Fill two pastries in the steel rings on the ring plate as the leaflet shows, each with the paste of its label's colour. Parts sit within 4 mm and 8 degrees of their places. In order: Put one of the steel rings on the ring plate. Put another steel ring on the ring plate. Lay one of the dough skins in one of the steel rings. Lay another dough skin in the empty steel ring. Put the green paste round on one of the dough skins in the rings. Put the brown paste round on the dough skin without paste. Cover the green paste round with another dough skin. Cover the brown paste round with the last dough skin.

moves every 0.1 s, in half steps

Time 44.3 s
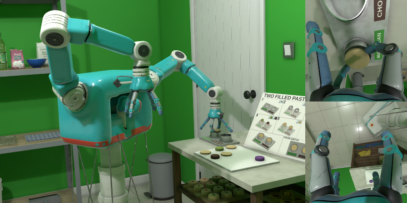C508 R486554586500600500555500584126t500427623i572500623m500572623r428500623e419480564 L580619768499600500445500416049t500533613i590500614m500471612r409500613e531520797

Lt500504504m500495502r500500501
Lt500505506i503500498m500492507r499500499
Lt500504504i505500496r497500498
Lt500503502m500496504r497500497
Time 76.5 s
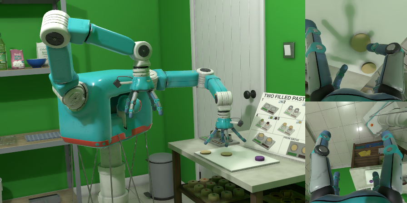C508 R486554585500600500555500584126t500427623i572500623m500572623r428500623e419480564 L576616687500600500499500400061t500537618i593500611m500463618r409500613e565544754

L503518476498492498500
L500514490500494500500
hold
hold
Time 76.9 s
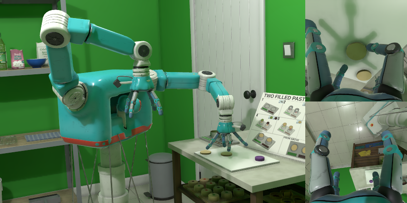C508 R486554586500600500555500584126t500427623i572500623m500572623r428500623e419480564 L577620682500600500505500400061t500537618i593500611m500463618r410500614e566546750

hold
hold
hold
L500508502
L499518504
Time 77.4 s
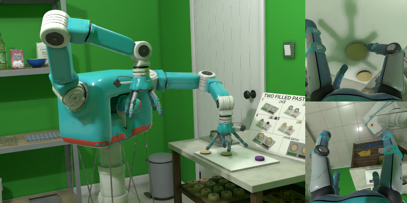C508 R486554585500600500555500584126t500427623i572500623m500572623r428500623e419480564 L577622682500600500505500400061t500537618i593500611m500463618r410500614e566547751

L500524502
L500526500
L498522500
L498512500
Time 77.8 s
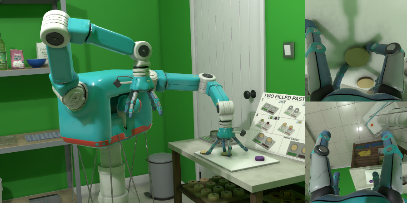C508 R486554585500600500555500584126t500427623i572500623m500572623r428500623e419480564 L577627682500600500505500400061t500537618i593500611m500462618r410500614e566550750

L500504502
hold
L500502502t500501501
hold
Lt500499499m500504496r494500495
L500506502t500495495m500505495
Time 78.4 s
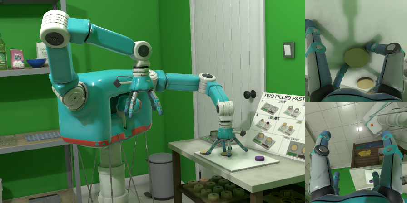C508 R486554586500600500555500584126t500427623i572500623m500572623r428500623e419480564 L577627682500600500505500400058t500537617i593500611m500465616r408500612e565550750

L500510502500500500500m500505495
L499510504498500500500m500505496r497500497
L499508504496500499500t500499499m500503498
L499506504496500499500t500499501m500501500
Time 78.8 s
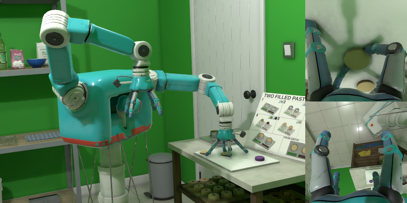C508 R486554585500600500555500584126t500427623i572500623m500572623r428500623e419480564 L577629682500600497505497400050t500533612i593500611m500469612r406500610e565551751

L499506506496500501500t500502504i502500498r499500499
Lt500501503i501500499m500502500r499500499
Lt500499500r499500499
Lt500498499i501500499m500503500
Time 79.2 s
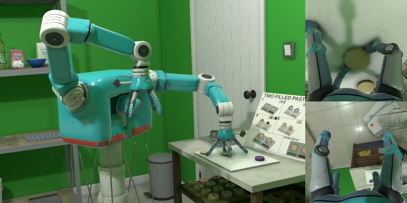C508 R486554586500600500555500584126t500427623i572500623m500572623r428500623e419480564 L577629682500600495505495400050t500534614i592500612m500470611r407500612e565551752

hold
L497504503
L498494502
L497480503
L500460510r499500499
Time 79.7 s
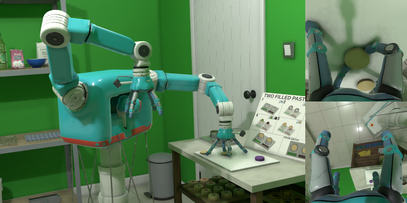C508 R486554585500600500555500584126t500427623i572500623m500572623r428500623e419480564 L577627682500600495505495400049t500533613i591500613m500471612r408500612e565550752

L501448525
L499450549
L500460574502500500500
L500474590
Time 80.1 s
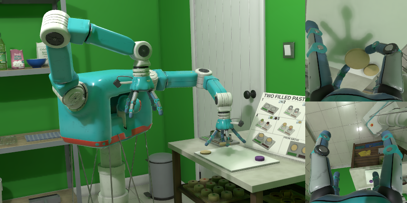C508 R486554585500600500555500584126t500427623i572500623m500572623r428500623e419480564 L577618692500600496505496400049t500533614i591500613m500471612r409500613e562543763

L501484595
L503490597502500500500t500498498m500502499
L503496597
L503498597
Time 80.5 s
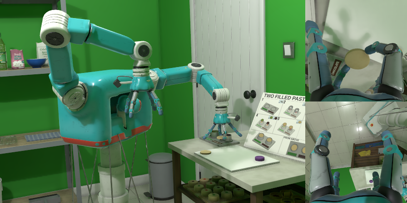C508 R486554586500600500555500584126t500427623i572500623m500572623r428500623e419480564 L578616714500600497505497400048t500532612i591500613m500471612r409500613e554536778

L502498599502500500500
L500498598
L500498598502500500500
L503498597
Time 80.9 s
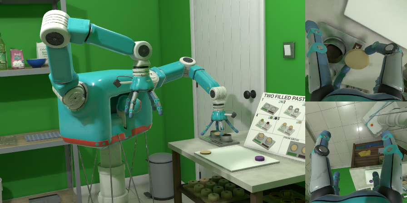C508 R486554586500600500555500584126t500427623i572500623m500572623r428500623e419480564 L579616735500600498505498400047t500532612i591500613m500471612r409500613e543528790

L503498597502500500500
L502498599
L503500597502500500500
L502502582
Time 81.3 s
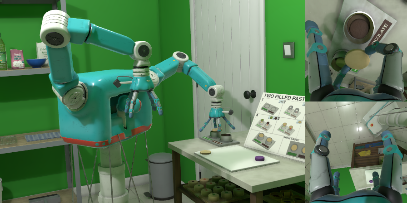C508 R486554586500600500555500584126t500427623i572500623m500572623r428500623e419480564 L579616757500600499505499400047t500532612i591500613m500471611r409500613e534521795

L502502566
L500502545
L500504529502500500500
hold
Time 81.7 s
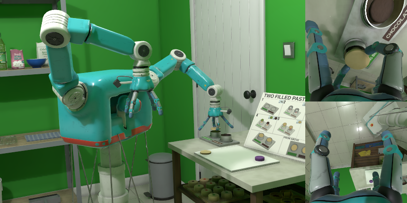C508 R486554586500600500555500584126t500427623i572500623m500572623r428500623e419480564 L580617767500600500505500400047t500532612i591500613m500471611r409500613e531519797

hold
L498498500
hold
hold
L498502502
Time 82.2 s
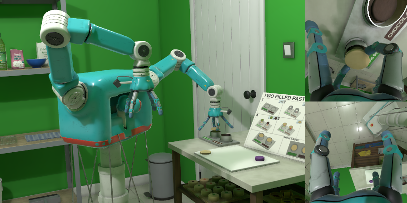C508 R486554586500600500555500584126t500427623i572500623m500572623r428500623e419480564 L580618768500600500505500400047t500532612i591500613m500471611r409500613e531519797

L498506502
L498508502
L500506502
hold
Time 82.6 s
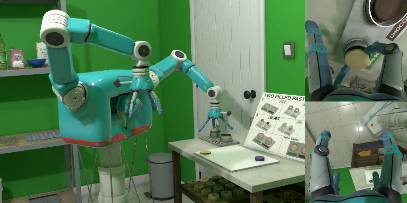C508 R486554586500600500555500584126t500427623i572500623m500572623r428500623e419480564 L579619768500600500505500400047t500532612i591500613m500471611r409500613e531520797

hold
L498498500
hold
Lt500499500i502500499r498500498
L500498500i501500499m500501500r499500499
Lt500501501i500500499m500499500r499500500
Lt500502502i499500500m500498500
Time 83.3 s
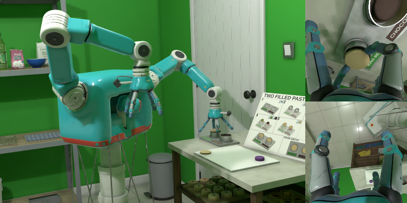C508 R486554586500600500555500584126t500427623i572500623m500572623r428500623e419480564 L579620768500600500505500400048t500532612i591500613m500471612r410500614e531520796

Lt500504504i498500502m500496502
Lt500504504i500500501m500495503r499500500
Lt500504504i501500500m500493506r497500498
Lt500506504i504500497r496500497
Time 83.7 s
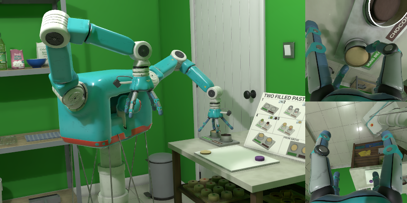C508 R486554585500600500555500584126t500427623i572500623m500572623r428500623e419480564 L580619768500600500505500400056t500535616i591500613m500466615r408500612e531520797

Lt500504502i504500496r496500497
Li504500496
Lt500499498r498500498
Lt500496497
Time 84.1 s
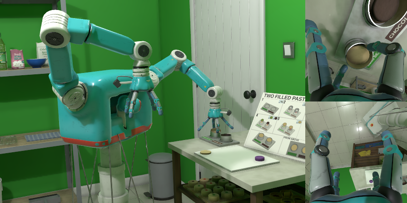C508 R486554586500600500555500584126t500427623i572500623m500572623r428500623e419480564 L580619768500600499505499400062t500538617i592500612m500462618r405500610e531519797

L498500502r499500499
L498488500
L497478493t500501501
L489478475t500503503
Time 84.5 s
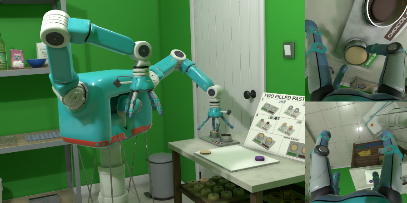C508 R486554586500600500555500584126t500427623i572500623m500572623r428500623e419480564 L579617767500600500505500400059t500535615i592500612m500462618r404500609e531519797

L481486455t500503503
L478492434
L473494418t500501501i505500495
L471496411t500500501
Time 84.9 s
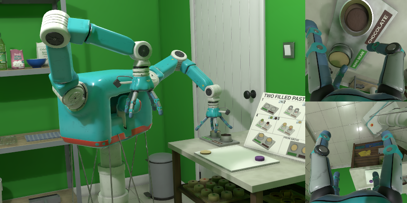C508 R486554586500600500555500584126t500427623i572500623m500572623r428500623e419480564 L575615753500600500505500400062t500538618i592500612m500462618r404500609e533520796

L467496411i503500497
L467496409i503500497
L470498407498500498500e543530471
L467498409e548530461
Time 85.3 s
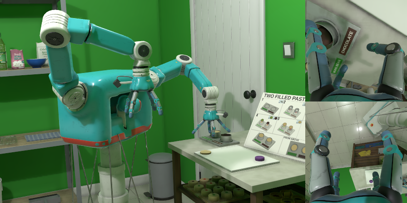C508 R486554586500600500555500584126t500427623i572500623m500572623r428500623e419480564 L568615733500600500505500400062t500538618i592500612m500462618r404500609e541527791

L467496409
L467498409
L469500409
L467502409
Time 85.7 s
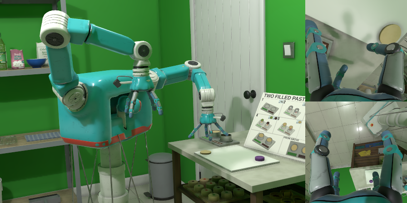C508 R486554586500600500555500584126t500427623i572500623m500572623r428500623e419481564 L561615715500600500505500400062t500538618i592500612m500462618r404500609e552535780

L467504411
L472510424
L479514440e529526443
L488516462
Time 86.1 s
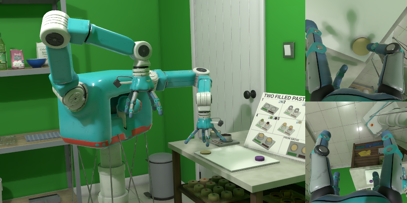C508 R486554585500600500555500584126t500427623i572500623m500572623r428500623e419481564 L555618696500600500505500400062t500538618i592500612m500462618r404500609e561544765

L494514482
L495510495
hold
hold
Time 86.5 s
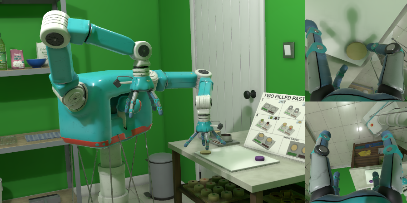C508 R486554586500600500555500584126t500427623i572500623m500572623r428500623e419481564 L554620693500600500505500400062t500538618i592500612m500462618r404500609e562546762

hold
hold
L500496502
hold
L500498502
L500498502
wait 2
L498506500
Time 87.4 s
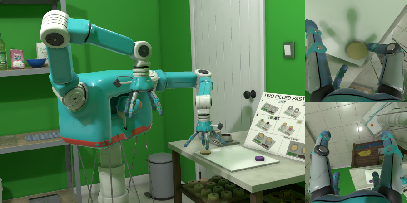C508 R486554586500600500555500584126t500427623i572500623m500572623r428500623e419481564 L554620694500600500505500400062t500538618i592500612m500462618r404500609e562545763

L498516498
L500524500
L500526500
L500522500
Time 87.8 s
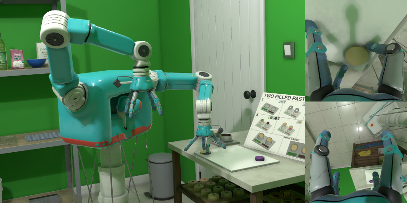C508 R486554586500600500555500584126t500427623i572500623m500572623r428500623e419481564 L554626694500600500505500400062t500538618i592500612m500462618r404500609e562549762

L500514500
hold
L498504502
hold
Lt500501500m500500501
Lt500499499m500505496
L498506502t500495495m500506495
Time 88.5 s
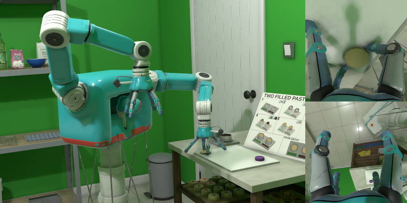C508 R486554586500600500555500584126t500427623i572500623m500572623r428500623e419481564 L554627693501600500505499400061t500537618i592500612m500463617r404500609e562550762

L498508502
L497510503498500500500m500504496
L499508504496500501500m500503498
L499506506496500501500t500499501m500501500
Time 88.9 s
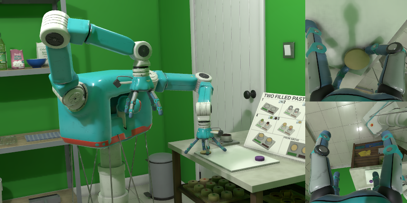C508 R486554585500600500555500584126t500427623i572500623m500572623r428500623e419480564 L554629693500600497505497400051t500533612i592500612m500469611r404500609e562550762

L499506504496500499500t500502504i503500498m500501501r501500501
Lt500501503i502500498m500502500r503500502
Lt500499501m500503500r503500503
Lt500499500r503500502
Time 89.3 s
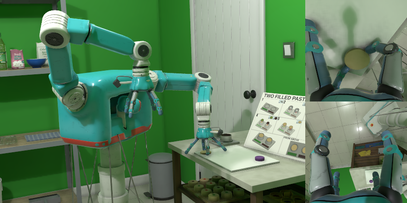C508 R486554586501600500555500584126t500427623i572500623m500572623r428500623e419480564 L554629693501600495505495400050t500533614i594500611m500470611r406500611e561550764

Lt500498500i498500501
L499504504
L499492504
L499478504
L504460509i500500501r500500501
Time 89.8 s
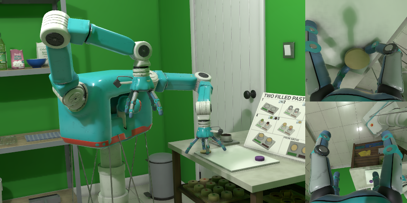C508 R486554586500600500555500584126t500427623i572500623m500572623r428500623e419481564 L554627694501600495505495400049t500533614i592500612m500470611r408500612e561549764

L512450519t500499499
L526452541502500500500
L540460560i499500500r500500499
L548472570502500500500i501500499r499500499
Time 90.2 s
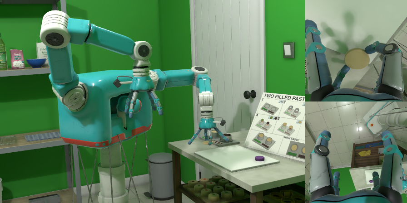C508 R486554585500600500555500584126t500427623i572500623m500572623r428500623e419481564 L560618702501600496505496400049t500533614i592500612m500470611r408500613e557541773

L551484575
L551492575502500500500t500498499m500502500r501500500
L550496577
L550498577502500500500r501500501
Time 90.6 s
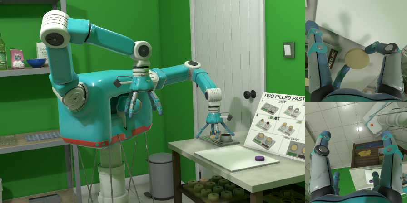C508 R486554586500600500555500584126t500427623i572500623m500572623r428500623e419481564 L570616716500600497505497400049t500532613i591500613m500470612r408500612e550534783

L550498577
L549498575502500500500
L549498573504500501500
L543500565
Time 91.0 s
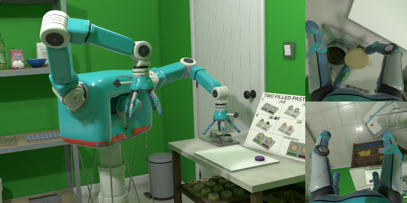C508 R486554586500600500555500584126t500427623i572500623m500572623r428500623e419481564 L583616735500600499505499400048t500532613i591500613m500471612r408500612e545530788

L535502555
L524504538502500498500
L516504522
L506502510
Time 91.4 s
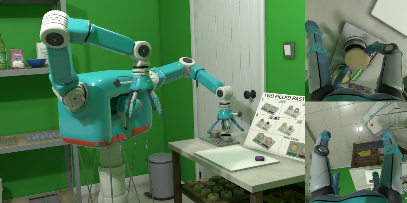C508 R486554586500600500555500584126t500427623i572500623m500572623r428500623e419481564 L589617744500600500505500400048t500532613i591500613m500471612r408500612e543530789

hold
hold
hold
L500502500
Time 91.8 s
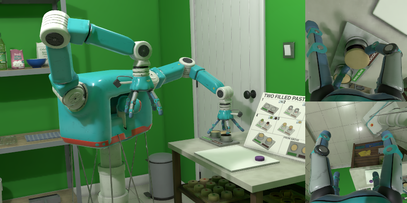C508 R486554586500600500555500584126t500427623i572500623m500572623r428500623e419481564 L589617744500600500505500400048t500532613i591500613m500471612r408500612e543530790

L502508502
L500508502
L500506502
hold
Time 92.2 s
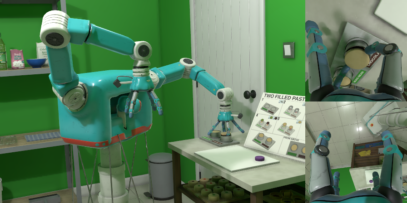C508 R486554586500600500555500584126t500427623i572500623m500572623r428500623e419481564 L589619744500600500505500400048t500532613i591500613m500471612r408500612e544531789

hold
Lm500503499
hold
Lm500502499
Lt500499500i501500499m500501500
Lt500501500i501500500m500499500
Lt500502502m500497500
L498498500t500504504m500496502
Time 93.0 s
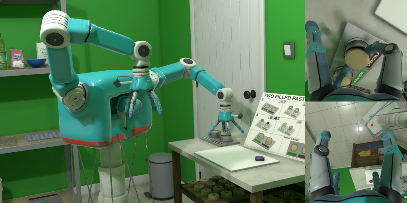C508 R486554586500600500555500584126t500427623i572500623m500572623r428500623e419481564 L589619744500600500505500400050t500533613i591500613m500470612r408500612e544531789

Lt500504505i500500501m500495503
Lt500502502i503500498m500494505r498500498
Li504500497r497500497
Lr496500497
